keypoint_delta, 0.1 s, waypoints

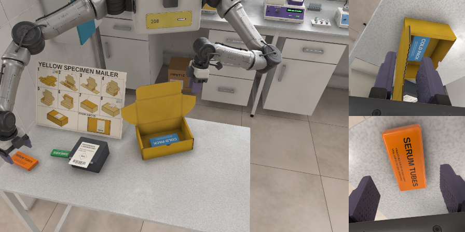R -599 869 695, 0 100 0, 43 0 90, 81. L 103 713 934, -15 98 -12, 29 -8 -95, 30. Base. Camera 1758, 2 69 73, 100 -2 0

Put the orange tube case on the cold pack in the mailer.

R502534500507500513494500487 L501500500499500500500500501 B500501500
